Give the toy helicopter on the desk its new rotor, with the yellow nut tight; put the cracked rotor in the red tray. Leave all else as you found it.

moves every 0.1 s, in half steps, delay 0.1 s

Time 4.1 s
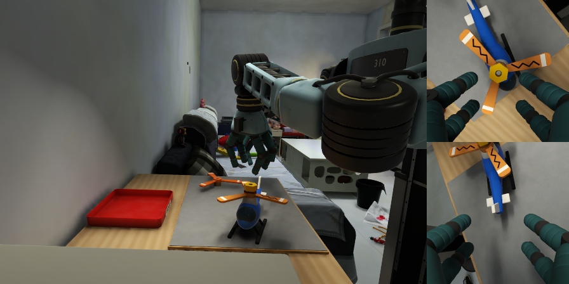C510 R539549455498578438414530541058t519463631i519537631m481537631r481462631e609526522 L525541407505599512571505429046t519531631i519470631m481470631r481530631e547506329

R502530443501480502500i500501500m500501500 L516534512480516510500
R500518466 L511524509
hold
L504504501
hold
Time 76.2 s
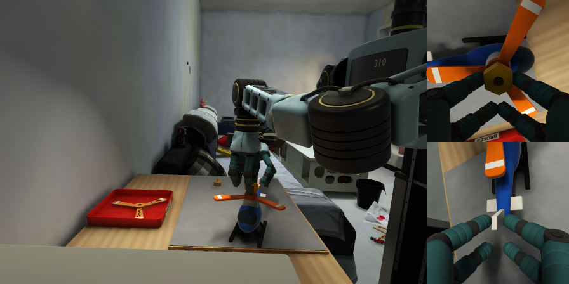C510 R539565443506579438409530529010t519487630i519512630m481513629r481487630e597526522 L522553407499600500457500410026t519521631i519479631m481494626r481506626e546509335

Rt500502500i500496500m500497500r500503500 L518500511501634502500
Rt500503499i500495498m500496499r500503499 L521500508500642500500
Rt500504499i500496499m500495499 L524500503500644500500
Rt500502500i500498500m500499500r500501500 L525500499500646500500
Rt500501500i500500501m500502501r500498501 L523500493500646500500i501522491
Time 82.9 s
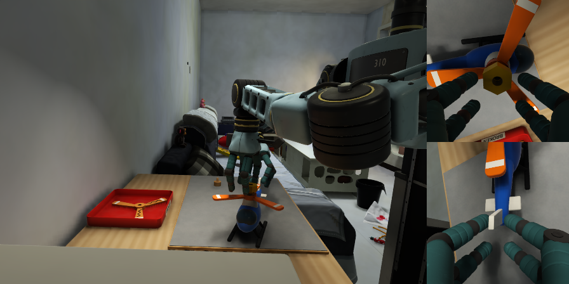C510 R539565444506579438409530529014t519485631i519515631m481515631r481485631e597526522 L521554407499600500458500409043t518530631i519470631m481471631r481530631e546508335

hold
L504498499
hold
Lt501494500i500506500m500506500r500494500
L502500499500508500500t501488500i500512500m500512500r500488500
L500500500499514498500i500512500r500488500
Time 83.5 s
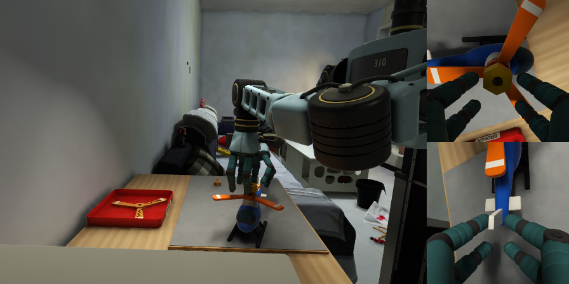C510 R539565444506579438409530529014t519485631i519515631m481515631r481485631e597526522 L521553407499600500461500408038t518527631i519473631m481473631r481527631e546508335

Lt500496499i500506499m500506499r500494499
Lt500493497i500512496m500510496r500490496
Lt500488495i500520492m500515493r500484493
Lm500514494
Lt500486495i500521492m500511496r500489495
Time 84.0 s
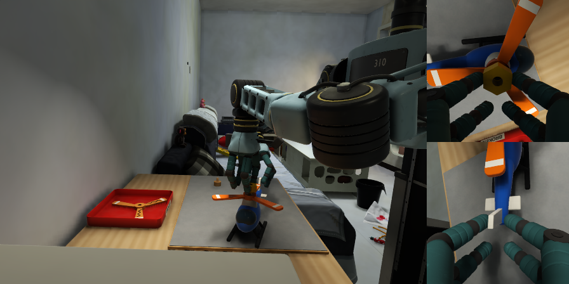C510 R539565444506579438409530529014t519485631i519515631m481515631r481485631e597526522 L521554407500600500456500410026t519521631i519478631m481490627r481510627e545508335

L502498499500506500500r500495499
L505498503500528500500m500504499r500496499
L509498508500558500500
L514498511500594500500
L519498513500624500500
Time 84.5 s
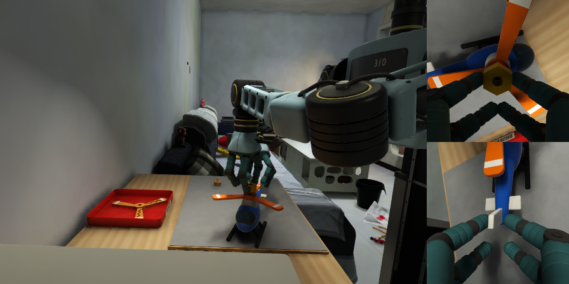C510 R539565444506579438409530529014t519485631i519515631m481515631r481485631e597526522 L522554408500600500440500420026t519520630i519478631m481494626r481506626e545507335

L522498510502642499500
L525498507502648499500
L528500502500652500500
L528500496500652500500
L527500492500652500500
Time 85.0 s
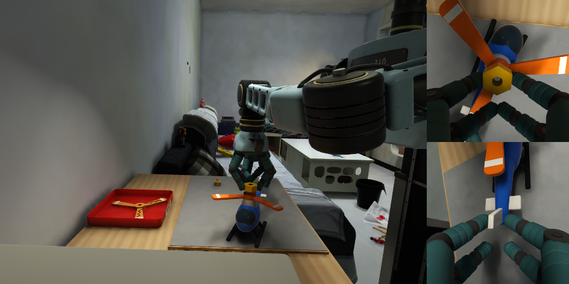C510 R539565444506579438409530529014t519485631i519515631m481515631r481485631e597526522 L526554410500600500400500504026t519520630i519478631m481494626r481506626e544503336

L523498487500652500500
L522498483500652500500
L518498478500654500500
L513498475500654500500
L509498474500654500500
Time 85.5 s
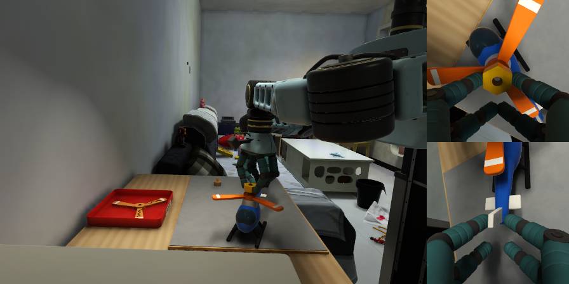C510 R539565444506579438409530529014t519485631i519515631m481515631r481485631e597526522 L530554407500600500453500588026t519520630i519478631m481494626r481506626e544500332

L503498474500652500500
L499498475500652500500
L493498475500652500500
L489498476500652500500
L484498482500654500500
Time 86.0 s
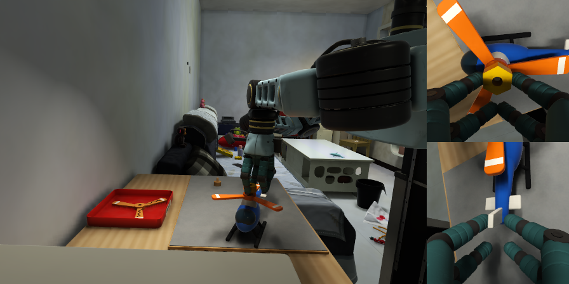C510 R539565444506579438409530529014t519485631i519515631m481515631r481485631e597526522 L530554403500600500553500585026t519520630i519478631m481494626r481506626e544496328

L481498485500654500500
L478498490500654500500
L477498494500652500500
L477498501500652500500
L476498505500654500500
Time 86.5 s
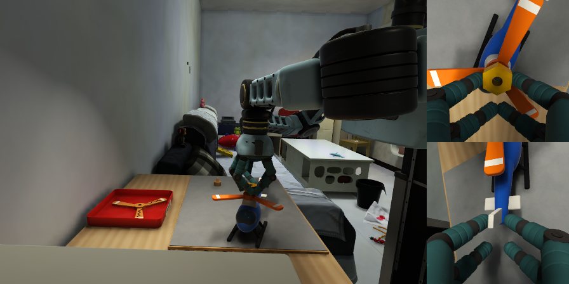C510 R539565443506579439409530529014t519485631i519515631m481515631r481485631e597526522 L525554400500600500600500496026t519520630i519478631m481494626r481506626e544493326

L480498510500654500500
L483500513500646500500
L491500511500606500500t499487496i501521492
L496498507500562500500
L499498502
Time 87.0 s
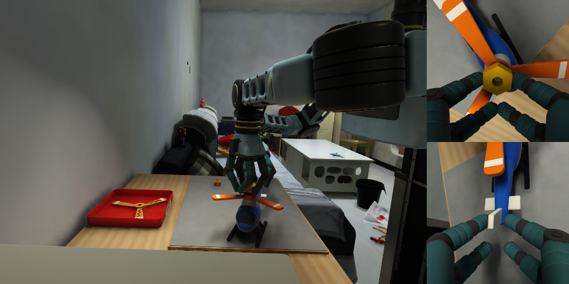C510 R539565444506579439409530529014t519485631i519515631m481515631r481485631e597526522 L522554402500600499557499418026t519520630i519478631m481494626r481506626e543491329

hold
hold
hold
L501498498502502501500t500490498i501516495m500503499r500497499
L501498498502506501500t500497499i500506498m500501499r500499499
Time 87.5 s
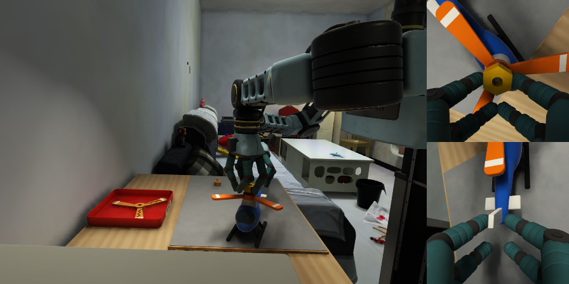C510 R539565444506579439409530529014t519485631i519515631m481515631r481485631e597526522 L521554403500600499551499414026t518520631i519478631m481494626r481506626e543491330

L499500498t500501500i500499500m500499500r500501500
L499500498500504500500t500503500i500497500m500497500r500503500
Lt500505500i500495500m500495501r500505501
L503498497500496500500t500510500i500491500m500484503r500516503
L505498494500472500500t500506500i500493500m500483504r500518504
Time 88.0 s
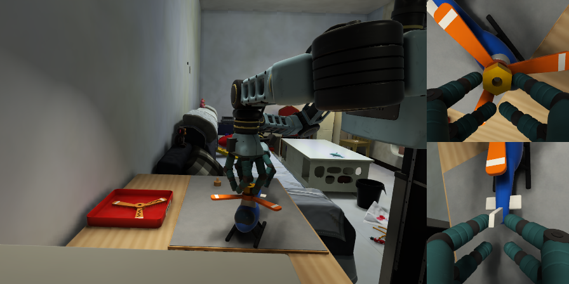C510 R539565444506579438409530529014t519485631i519515631m481515631r481485631e597526522 L521554403500600500549500413035t518525631i519474631m481490627r481510627e543491330

L507498489500442500500i500497500m500484503r500516503
L512500486500406500500m500490502r500510502
L518500484500380500500i500501500
L523500487500362500500m500497501
L524500491500354500500r500502500
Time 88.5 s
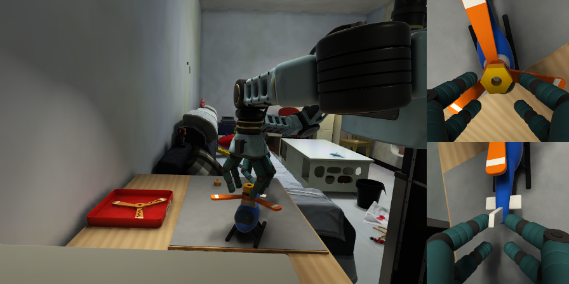C510 R539565444506579438409530529014t519485631i519515631m481515631r481485631e597526522 L523554401500600500585500448044t518530631i519470631m481472631r481528631e544492328

L525500494500350500500
L527498498500350500500
L526498505500350500500
L524498510500350500500
L521500515500350500500
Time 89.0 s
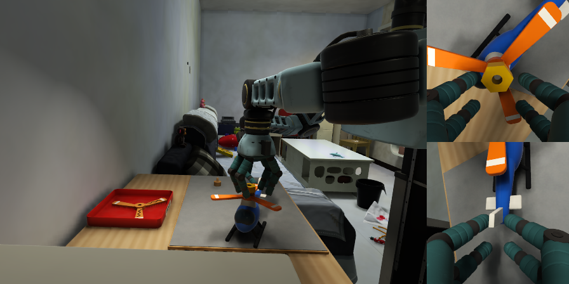C510 R539565444506579438409530529014t519485631i519515631m481515631r481485631e597526522 L528554400500600500589500546044t518530631i519470631m481471631r481530631e545494326

L518500518500348500500
L513500521500348500500
L509500522500348500500
L504498522500350500500
L501498523501350502500
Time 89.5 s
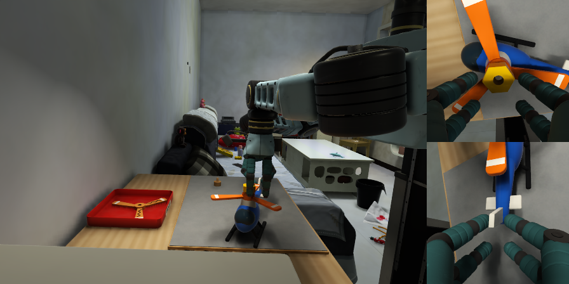C510 R539565444506579439409530529014t519485631i519515631m481515631r481485631e597526522 L530554405500600500506500600044t518530631i519470631m481471631r481530631e544498329

L494500521501350502500
L489500520500350500500
L484500517500348500500
L483500513500348500500
L479498508500348500500
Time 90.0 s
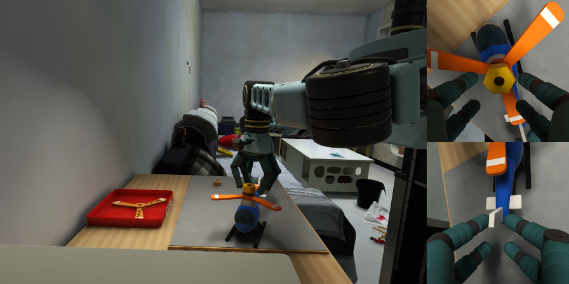C510 R539565444506579439409530529014t519485631i519515631m481515631r481485631e597526522 L528554409500600500417500556044t518530631i519470631m481471631r481530631e544501334

L480498502500350500500
L478498496501350502500
L479500492501350502500
L480500487500350500500
L481500485500356500500
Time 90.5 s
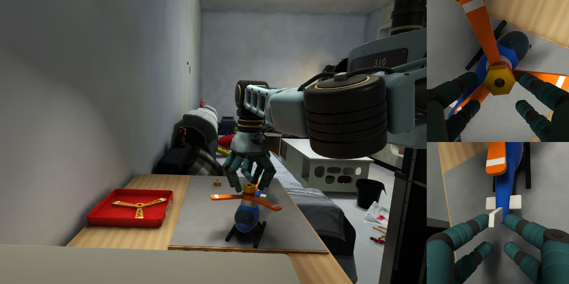C510 R539565444506579438409530529014t519485631i519515631m481515631r481485631e597526522 L523554409500600500410500457044t518530631i519470631m481471631r481530631e544505336

L488500487500396500500
L495498491500440500500
hold
hold
hold
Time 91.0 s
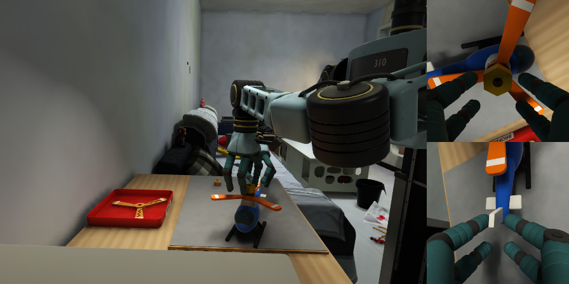C510 R539565444506579438409530529014t519485631i519515631m481515631r481485631e597526522 L521554407500600500446500416044t518530631i519470631m481471631r481530631e545507335

L502500499
Lt500494500i500506500m500506500r500494500
R499498498 L500500500500506500500t500488500i500512500m500512500r500488500
L496500501500510500500t500488500i500512500r500488500
R497498497 Lt500497499i500505499m500505499r500495499
R497500497 Lt500495497i500511496m500509496r500492497
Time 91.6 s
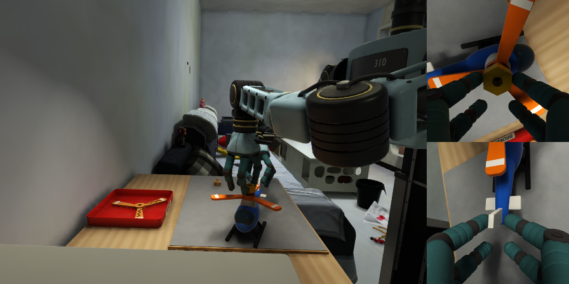C510 R539564443506579438409530529014t519485631i519515631m481515631r481485631e597526522 L521554408500600500444500417030t518522632i519476632m481481631r481520631e545507335

R495500497 Lt500490495i500519492m500514493r500487494
Lt500489496i500519493m500514494r500487494
R498498499 Lt500486496i500520493m500511496r500488496
R499498498 L504500499501506502500r500494498
L505500503501528502500
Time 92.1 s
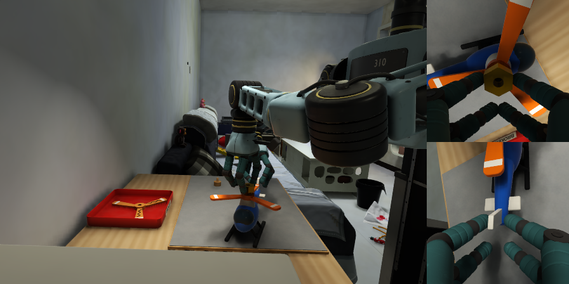C510 R537565443506579438409530529014t519485631i519515631m481515631r481485631e596527521 L520554408500600500443500418028t518522630i519478631m481494625r481507626e545507336

L508500506500556500500m500503499
L513498509500592500500
L519498509500620500500
L523498508500636500500
L526500505500644500500
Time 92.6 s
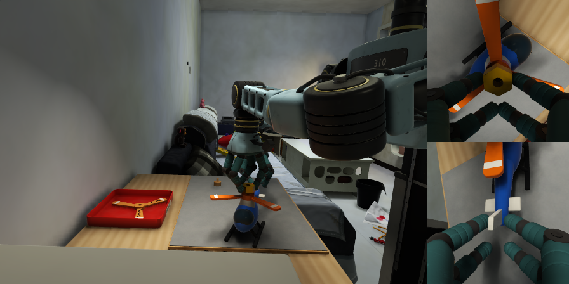C510 R537565443506579438409530529014t519485631i519515631m481515631r481485631e596527521 L522554409500600500410500457028t518522630i519478631m481494626r481507626e544505336

L527500498500646500500
L527500494500648500500
L526498488500648500500
L523500485500648500500
L520498482500648500500
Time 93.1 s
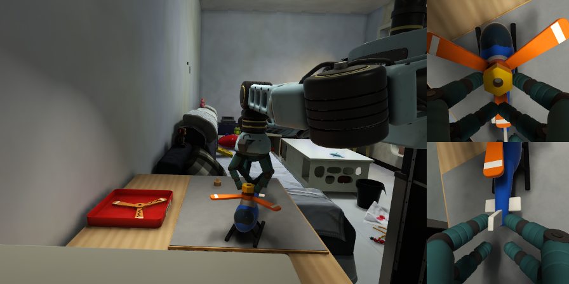C510 R537565443506579438409530529014t519485631i519515631m481515631r481485631e596527521 L527554409500600500415500553028t518522630i519478631m481494626r481507626e544502335

L515500479500648500500
L512500476500648500500
L507500475500648500500
L503498474500650500500
L496498474499650498500
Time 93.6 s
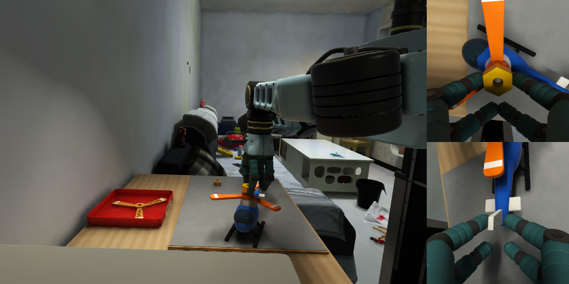C510 R537565443506579438409530529014t519485631i519515631m481515631r481485631e596527521 L529554405500600500500500600028t518522630i519478631m481494626r481507626e544498330

L491500476500648500500
L487500479500648500500
L484500482500648500500
L481498485500648500500
L478498490500648500500
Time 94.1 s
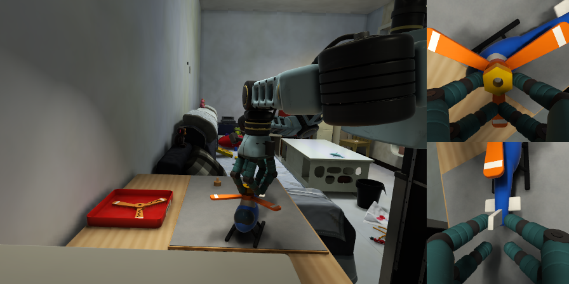C510 R537565443506579438409530529014t519485631i519515631m481515631r481485631e596527521 L527555401500600500585500552028t518522630i519478631m481494626r481507626e545495327

L477498494500650500500
L477498501500650500500
L479498506500650500500
L480498510500648500500
L485500513500640500500
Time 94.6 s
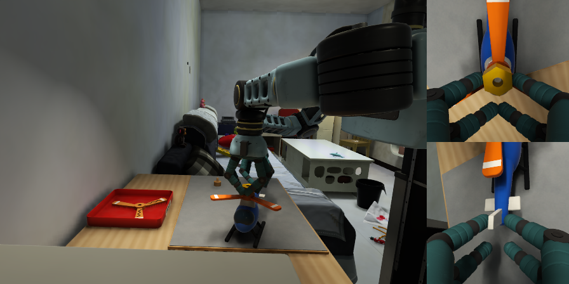C510 R537565443506579439409530529014t519485631i519515631m481515631r481485631e596527521 L522555401500600500589500454028t518522630i519478631m481494626r481507626e544492327

L491500511500604500500
hold
L499498502
hold
hold
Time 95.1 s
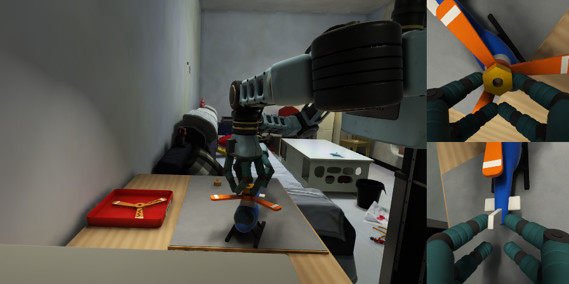C510 R537565443506579439409530529014t519485631i519515631m481515631r481485631e596527521 L520555402500600499552499414028t518522630i519478631m481494626r481507626e543491330

hold
L502498499500504500500t500491498i500515495r500498499
L501498498500506500500t500497500i500505499m500501500r500499500
L499498498t500501500i500499500m500499500r500501500
Lt500503500i500497500m500497500r500503500
Lt500505499i500495499m500495500r500505500
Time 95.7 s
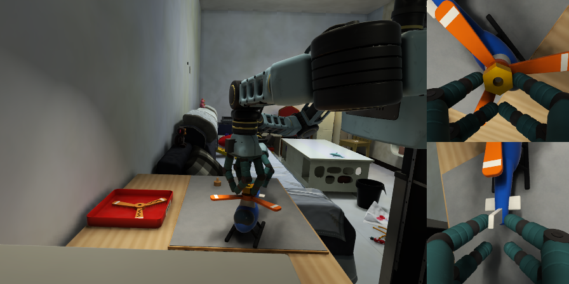C510 R537565443506579438409530529014t519485631i519515631m481515631r481485631e596527521 L520554402500600499549499413031t518523631i519477631m481493626r481508626e543491330

L501498498502496501500t500508500i500492500m500484503r500515503
L505498494502474501500t500506500i500495500m500482504r500517504
L507500489500444500500t500502501m500484504r500515504
L514500485500408500500m500490502r500510502
L518500484500380500500m500494501
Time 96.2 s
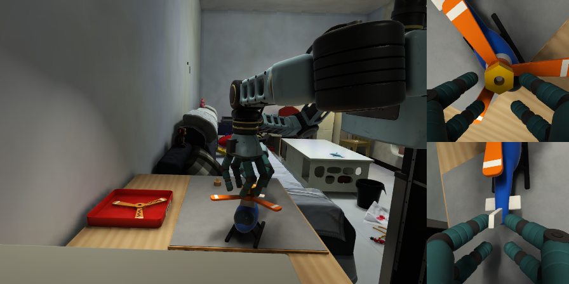C510 R537565443506579438409530529014t519485631i519515631m481515631r481485631e596527521 L520554402500600500564500423044t518530631i519470631m481475630r481525630e543491329

L523498487500362500500m500497501r500503501
L524498491500354500500
L524500497500350500500
L524500503500350500500r500501500
L521500508500350500500
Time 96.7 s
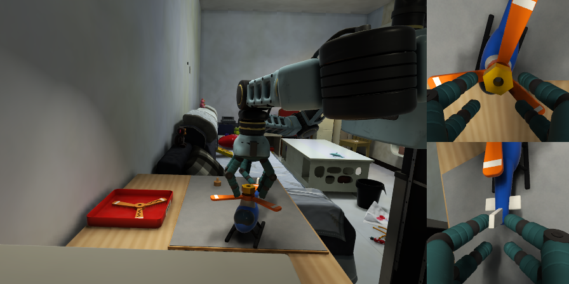C510 R537565443506579438409530529014t519485631i519515631m481515631r481485631e596527521 L524554400500600500600500506043t518530631i519470631m481471631r481529631e544493326

L519498513500350500500
L513500517500350500500
L507500517500350500500
L503500516500350500500
L500500515500350500500
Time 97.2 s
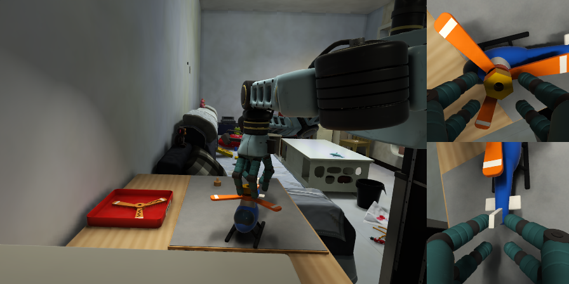C510 R537565443506579438409530529014t519485631i519515631m481515631r481485631e596527521 L527554403500600500546500589043t518530631i519470631m481471631r481530631e544496328

L497498511500348500500
L492498509501348502500
L491498505501350502500
L492500502500350500500
L493498498500350500500
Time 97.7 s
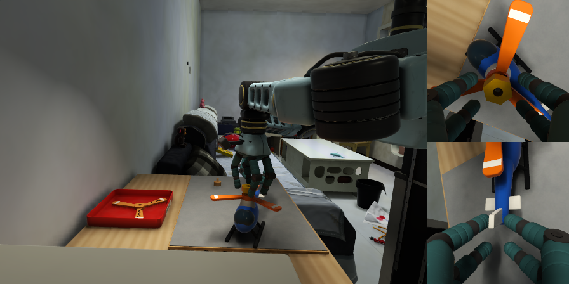C510 R537565443506579438409530529014t519485631i519515631m481515631r481485631e596527521 L525554405500600500447500585043t518530631i519470631m481471631r481530631e544499331

L494500495500350500500
L496500495500350500500
L498500494500358500500
L501500496500396500500
L501498496500440500500
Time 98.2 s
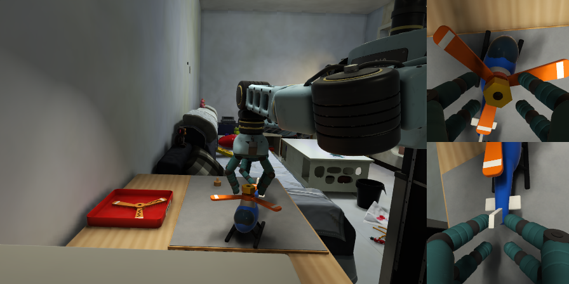C510 R537565443506579438409530529014t519485631i519515631m481515631r481485631e596527521 L524554405500600500400500501043t518530631i519470631m481471631r481530631e545503331

L501500498500474500500
hold
hold
hold
L504498499500504500500t500495500i500504501m500505500r500495500
L502498499500506500500
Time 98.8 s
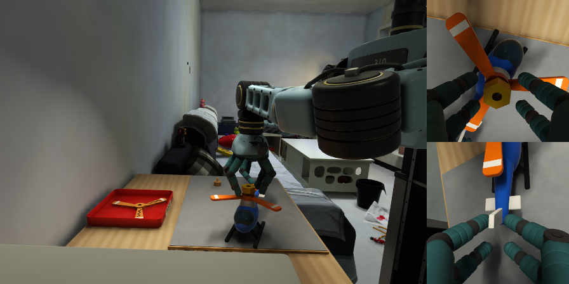C510 R537565443506579438409530529014t519485631i519515631m481515631r481485631e596527521 L524555405500600500402500483043t518530631i519470631m481471631r481530631e545504331

L501498498500506500500t500495500i500504500m500505500r500495500
Lt500494500i500505500m500505500r500495500
Lt500495500i500506500m500505500r500495500
Lt500495500m500505500r500495500
Lt500494500i500505500m500505500r500495500
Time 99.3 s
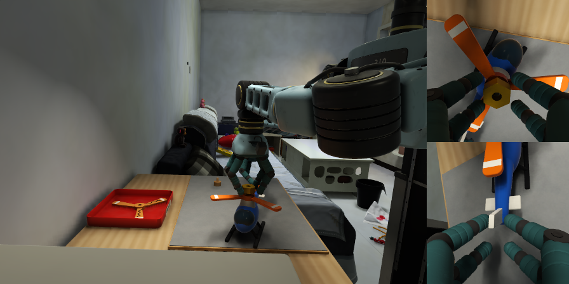C510 R537565443506579438409530529014t519485631i519515631m481515631r481485631e596527521 L524554405500600500401500486029t518521631i519476631m481478631r481523631e545504331

Lt500495500i500506500m500505500r500495500
L502500499t500494500m500505500r500495500
Lt500494500i500505500m500505500r500495500
L502502499t500494500i500505500m500505500r500495500
Lt500494500i500506500m500505500r500495500
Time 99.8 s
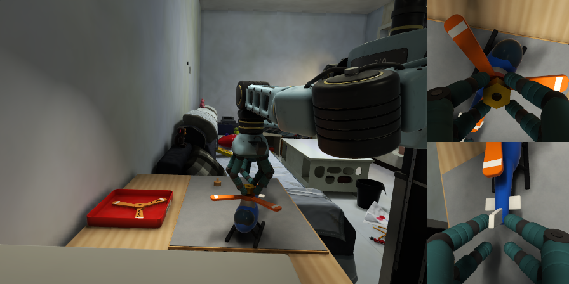C510 R537565443506579438409530529014t519485631i519515631m481515631r481485631e596527521 L524554405500600500401500486014t518513631i519484631m481485631r481516631e545504331

Lt500500499i500500499m500501500r500495500
L502500499500506500500t500501499i500500499r500498500
L502502499500528500500t500490496i500515494m500514494r500488495
L504500499500558500500t500482492i500525488m500524488r500479489
L503500497500596500500t500482492i500527487m500525487r500476487
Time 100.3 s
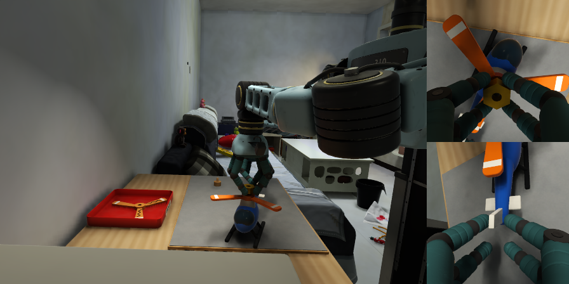C510 R537565443506579438409530529014t519485631i519515631m481515631r481485631e596527521 L524555405500600500401500490010t519511631i519485631m481487631r481512631e545504331

L501498498501624502500m500522488
L501498498501642502500t498484492i500526486m500522487r500478487
L501498498500650500500t498482490i500529483m500524484r500475484
L502498499500652500500t498481489i500532480m500527482r500473482
L502498499500654500500
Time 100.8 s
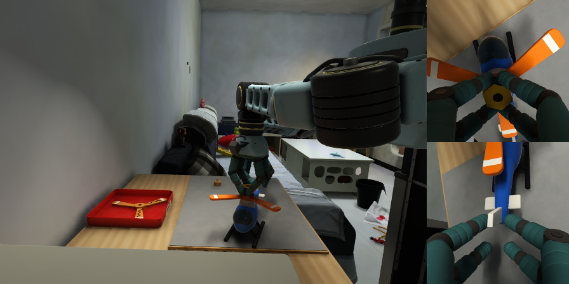C510 R537565443506579438409530529014t519485631i519515631m481515631r481485631e596527521 L524555405500600500423500564001t521506629i519489630m481494629r481507629e544501331

L502498499502654499500
L501498498502654499500t497482489
L501498498502654499500
L501498498500654500500
L502498499500654500500
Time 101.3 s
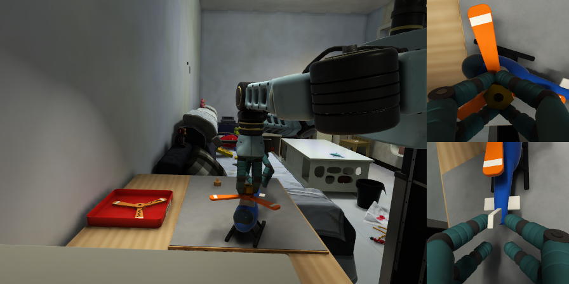C510 R537565443506579438409530529014t519485631i519515631m481515631r481485631e596527521 L524555405500600500518500598000t521505629i519490630m481497628r481507629e544497331

L504498499500654500500
L504498499500644500500
L501498498500630500500
L501498498500610500500
L501498498500594500500
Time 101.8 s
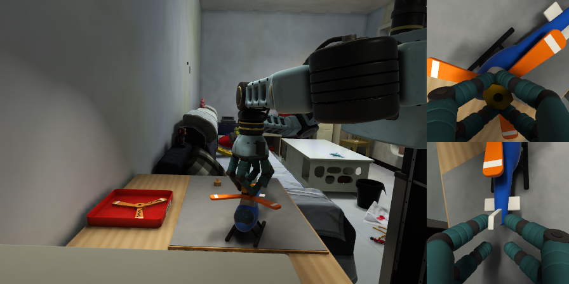C510 R537565443506579438409530529014t519485631i519515631m481515631r481485631e596527521 L524555405500600500593500537000t521505629i519490630m481497628r481507629e543494331

L502498499500578500500t497484491i500528483m500521486r500476485
L502498499500562500500t497488494i500524487m500516490r500480489
L504498499500542500500t497486492i500527484m500519487r500477486
Rt500502499 Lt497484491i500531482m500522485r500474484
L503498497t497483490i500532480m500523484r500473482
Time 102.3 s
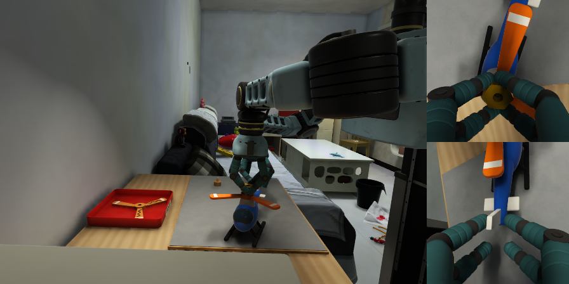C510 R537565443506579438409530529015t519484632i519515631m481515631r481485631e596527521 L524555405500600500599500486000t522503629i519489630m481497628r481507629e543493331

hold
hold
Rt500502500
L502498499500502500500
L502498499500512500500
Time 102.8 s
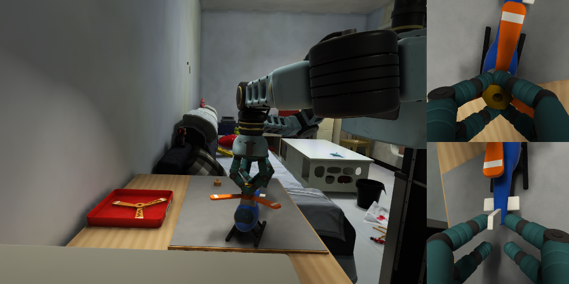C510 R537565443506579439409530529014t519485631i519515631m481515631r481485631e596527521 L524555405500600500598500482000t522502628i519489630m481498628r481507629e543493331

L502498499500520500500
L502498499502524499500
L503498497502520499500
hold
Rt500502499 L503498497500508500500
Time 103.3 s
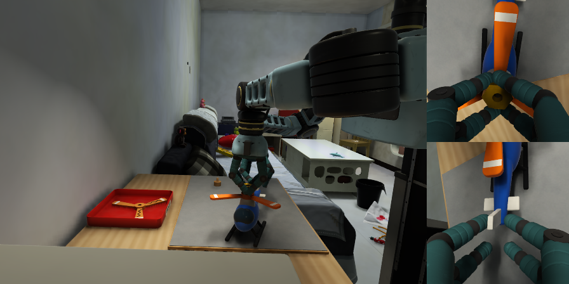C510 R537565443506579438409530529014t519485631i519515631m481515631r481485631e596527521 L524555405500600500596500471000t522501628i519489630m481498627r481507629e543493331

hold
hold
hold
L502500499499490498500t497487492i500532480m500521485r500473483
L502504499500482500500t497496496i500521488m500510492r500484490
L504504499500482500500t497515502i500498498m500487502r500507500
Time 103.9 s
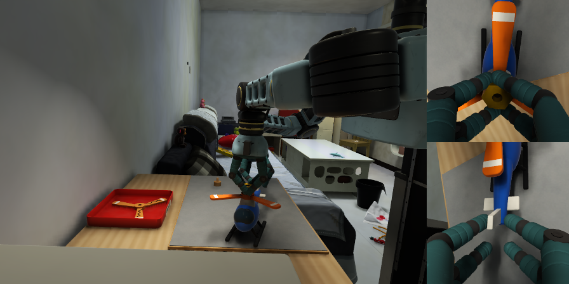C510 R537565443506579439409530529013t519485631i519515631m481515631r481485631e596527521 L524555405500600500596500471000t522500628i519489631m481499627r481507629e543493331

Lt498525503i500480500m500471503r500524502
L502502499t497529503i500477501m500468503r500527502
R500500500 Lt498527502i500476501m500466503r500523502
Rt500499500 Lt498513500i500487500r500510500
L501496498t499504500i500497500m500495500r500503500
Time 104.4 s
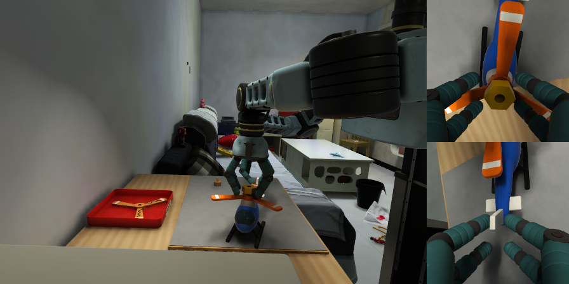C510 R537565443506579439409530529012t519487631i519515631m481515631r481485631e596527521 L524556405500600500598500478045t519530631i519469631m481470631r481531631e543493331

L503476497t500499500i500502500m500503500
L501456498
L502444499
L502444499r500499500
L502460499
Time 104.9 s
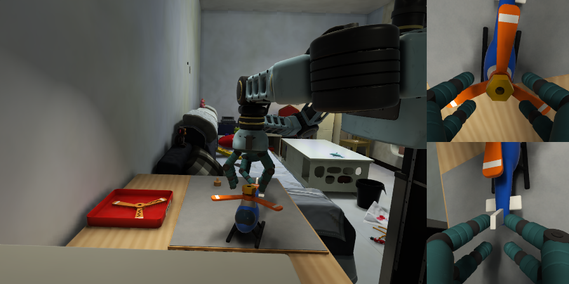C510 R537565443506579438409530529013t519485631i519515631m481515631r481485631e596527521 L524551405500600500598500478052t519534631i519466631m481466631r481534631e543491331

hold
L501490498
hold
hold
hold
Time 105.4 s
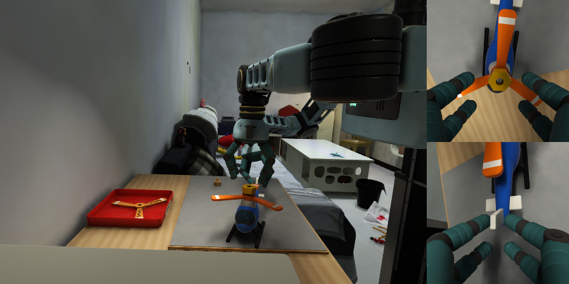C510 R537565443506579438409530529013t519485631i519515631m481515631r481485631e596527521 L524546405500600500598500478051t519534631i519466631m481466631r481533631e543489331

Rt500493500i500507500m500506500r500493500 L514478483
R502492499t500481500i500518500m500518500r500482500 L527454465
R504472499 L544426443
R504448499 L552410430
R510428505t500496500i500506500 L550414431
